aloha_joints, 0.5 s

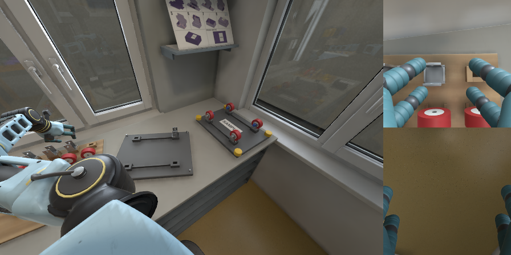R joints 54 93 -122 132 32 -45 55, 172 -337 570, 1 0 -100, 99 16 1, 112, tips 19 -66 131, 19 66 131, -19 66 131, -19 -66 131. L joints 91 134 -101 60 99 -51 82, -3 854 795, 20 47 -86, 93 -38 1, 45, tips 19 31 131, 19 -30 131, -19 -31 131, -19 31 131. Torso joints 551. Base. Head 44 41. Camera 110 60 1260, 54 53 -65, 70 -72 0
[1.594, 2.336, -1.758, 1.040, 1.727, -0.886, 1.424, 0.40, 0.019, 0.031, 0.131, 0.019, -0.030, 0.131, -0.019, -0.031, 0.131, -0.019, 0.031, 0.131, 0.946, 1.619, -2.123, 2.307, 0.563, -0.788, 0.965, 1.00, 0.019, -0.066, 0.131, 0.019, 0.066, 0.131, -0.019, 0.066, 0.131, -0.019, -0.066, 0.131, 0.551, 0.000, 0.000, 0.000, 0.769, 0.712]

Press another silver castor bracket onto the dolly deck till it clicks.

[1.705, 2.322, -1.823, 0.926, 1.735, -0.811, 1.321, 0.40, 0.019, 0.030, 0.131, 0.019, -0.031, 0.131, -0.019, -0.031, 0.131, -0.019, 0.031, 0.131, 0.946, 1.618, -2.123, 2.307, 0.562, -0.789, 0.967, 1.00, 0.019, -0.066, 0.131, 0.019, 0.066, 0.131, -0.019, 0.066, 0.131, -0.019, -0.066, 0.131, 0.551, 0.000, 0.000, 0.000, 0.766, 0.714]
